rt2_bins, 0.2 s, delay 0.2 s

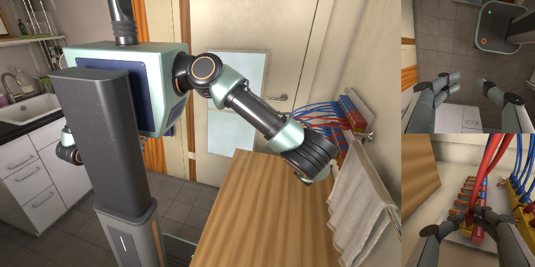R 409 -692 964, 87 -46 -18, 25 10 96, 9, tips 0 -12 145, 12 13 146, -12 16 147. L 278 257 836, 0 0 -100, -99 -10 0, 29, tips 0 24 146, 12 -23 147, -12 -23 146. Base. Camera -465 -422 1523, 80 31 -51, 35 -94 -2

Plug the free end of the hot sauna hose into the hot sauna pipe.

0 129 121 128 127 128 127 255 128 131 126 128 126 127 128 125 127 128 128 128 128 128 128 196 128 128 128 128 128 128 128 128 128 128 128 128
